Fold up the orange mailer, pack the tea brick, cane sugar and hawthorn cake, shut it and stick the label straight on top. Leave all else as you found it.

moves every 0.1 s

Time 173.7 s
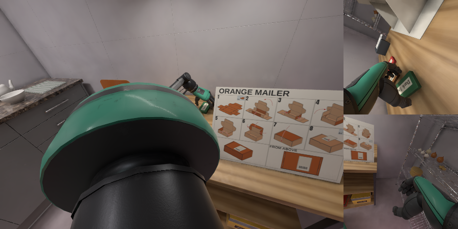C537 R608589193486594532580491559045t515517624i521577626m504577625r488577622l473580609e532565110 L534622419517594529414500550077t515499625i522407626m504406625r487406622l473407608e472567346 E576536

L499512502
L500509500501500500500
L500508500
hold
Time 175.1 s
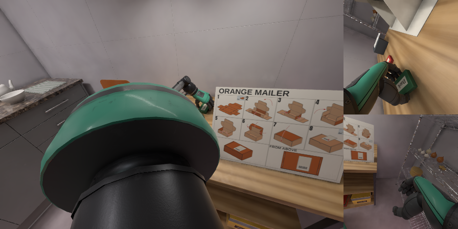C537 R608589193486594532580491559045t515517624i521577626m504577625r488577622l473580609e532565110 L534626419518594530414501550054t515488625i520419626m504421626r487423622l472424609e473568346 E576536

Lt500501499i501503500m500501499r500501500l500499500
Lt500493499i501499500m500504499l500498500
Lt501484498i500504499m500506499
Lt501479498i500508499m500507499r500501500
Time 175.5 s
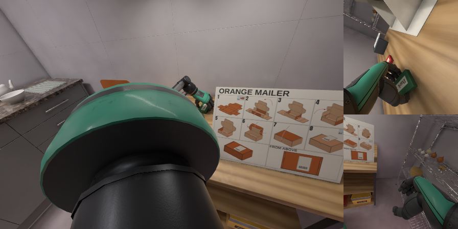C537 R608589193486594532580491559045t515517624i521577626m504577625r488577622l473580609e532565110 L534626420518594530414501550052t516487624i520420625m504421625r487424622l472423609e473568346 E576536

Lt501482498i500509499
Lt500480497i500512498m500511498r500505499l500503500
Li500512499
hold
Li500511499
L499500501
L499490500
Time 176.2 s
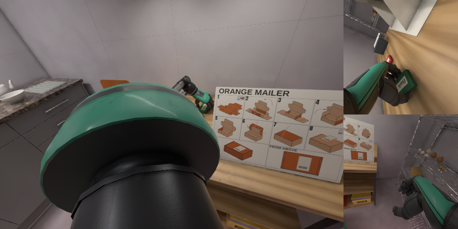C537 R608589193486594532580491559045t515517624i521577626m504577625r488577622l473580609e532565110 L533625419517594530414500550051t516487624i520421625m504422625r487426621l472426609e473568346 E576536

L499480497
L494477482
L485479466499501499500
L477481458
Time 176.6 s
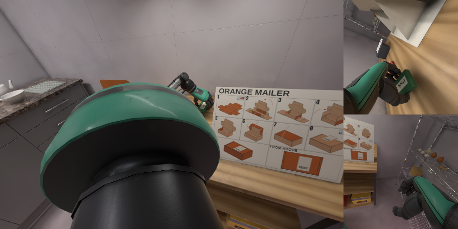C537 R608589193486594532580491559045t515517624i521577626m504577625r488577622l473580609e532565110 L529616410518594530414501551051t516487624i520421625m504422625r487426621l472426609e462570342 E576536

L473481457
L470483458
L468483460
L466484461t498479497m501510498
